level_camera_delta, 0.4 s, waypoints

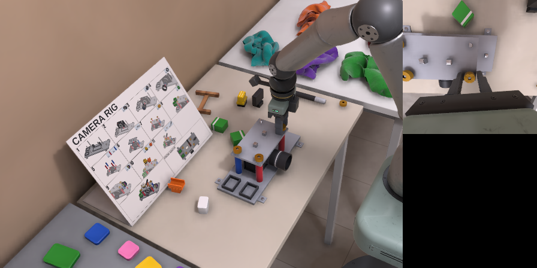R 144 954 1043, 0 100 0, 45 0 90, 34. Base. Camera 1063, -7 68 73, 99 10 0

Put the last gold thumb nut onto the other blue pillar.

R538466527500500500509 B500500500
